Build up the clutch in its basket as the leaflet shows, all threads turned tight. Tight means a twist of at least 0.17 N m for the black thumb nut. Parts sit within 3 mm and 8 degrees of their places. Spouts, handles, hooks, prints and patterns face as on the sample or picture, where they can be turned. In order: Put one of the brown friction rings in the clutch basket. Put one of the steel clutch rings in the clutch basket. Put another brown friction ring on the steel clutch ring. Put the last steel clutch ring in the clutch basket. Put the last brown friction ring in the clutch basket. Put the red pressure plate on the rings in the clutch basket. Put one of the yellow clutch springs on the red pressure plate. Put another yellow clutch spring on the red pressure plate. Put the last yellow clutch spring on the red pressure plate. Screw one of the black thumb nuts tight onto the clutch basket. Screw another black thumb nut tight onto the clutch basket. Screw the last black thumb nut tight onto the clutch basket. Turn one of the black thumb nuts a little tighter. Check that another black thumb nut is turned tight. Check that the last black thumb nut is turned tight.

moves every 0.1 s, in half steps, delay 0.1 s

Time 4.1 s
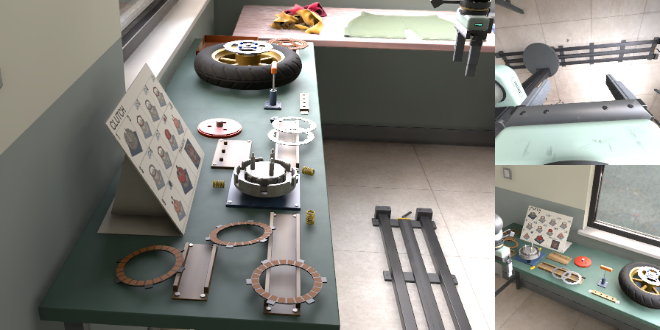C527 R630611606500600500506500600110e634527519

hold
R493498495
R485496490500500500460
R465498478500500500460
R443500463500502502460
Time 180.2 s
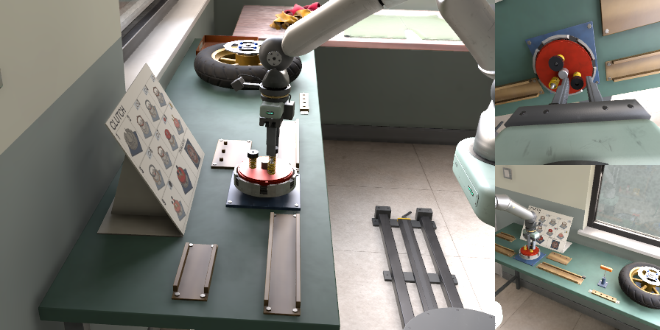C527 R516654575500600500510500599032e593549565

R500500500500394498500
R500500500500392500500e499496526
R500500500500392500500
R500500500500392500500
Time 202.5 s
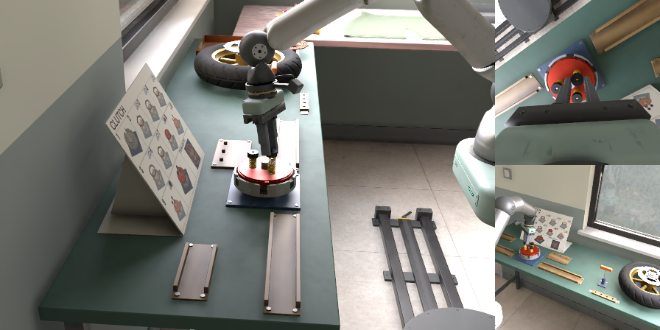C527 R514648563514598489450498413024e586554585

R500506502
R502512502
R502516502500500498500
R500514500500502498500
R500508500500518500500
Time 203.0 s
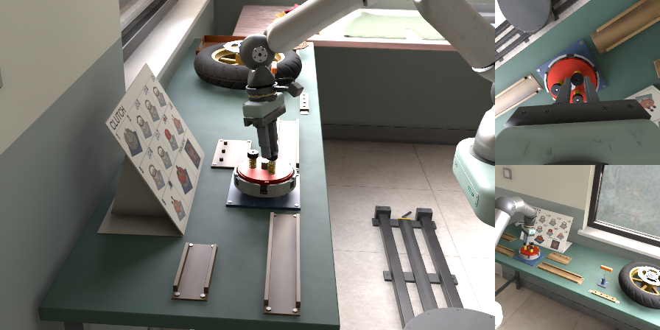C527 R514650563515598489450498413024e585555585

R500502502500540502500
R502502502500568500500
R503502504500590500500e522476485
R503502504500600500500
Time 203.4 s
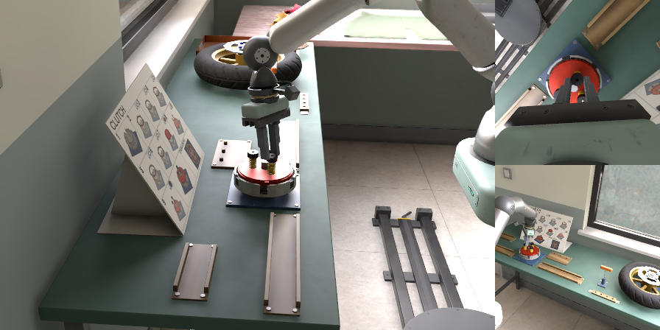C527 R514651563511598485426498433024e587553585

R504502501502600500500
R504502501502600500500
R504502499500600498500
R504502499500598498500
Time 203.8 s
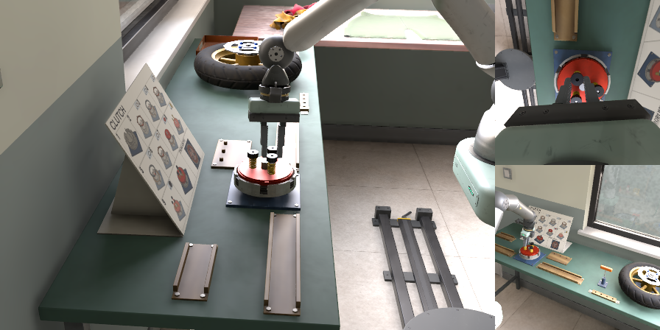C527 R515651563496598482400497504024e594546580

R504502499500600498500
R502502500500600500500e523490444
R502502498500600500500
R502502498500600498500
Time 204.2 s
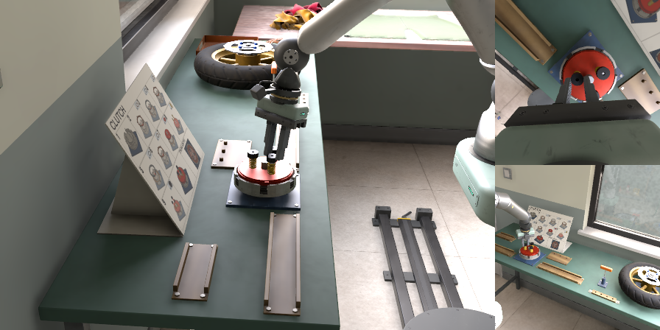C527 R516651563485598488431498572024e599543571

R500502498500600498500
R500502498500600500500
R500500498500600500500
R498500498500602500500e502534427
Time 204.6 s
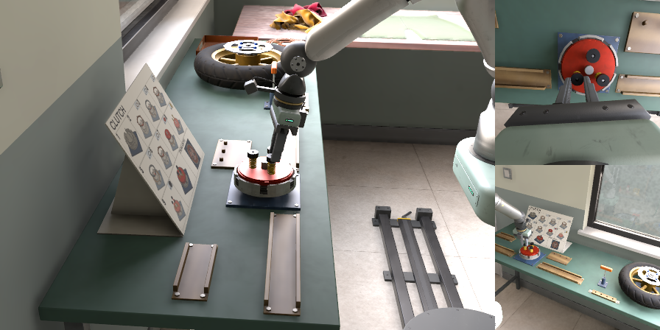C527 R516652562481598502501498600024e603545557

R498500498500602500500
R498500500500600500500
R496500501500600500500
R496500501500600500500
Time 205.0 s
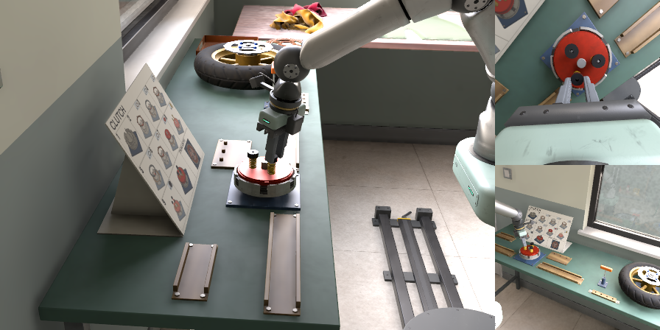C527 R516652561489598514571498571024e602553542

R496500501502600502500
R496500503502602502500e476554469
R496500503500600500500
R496500503500600500500
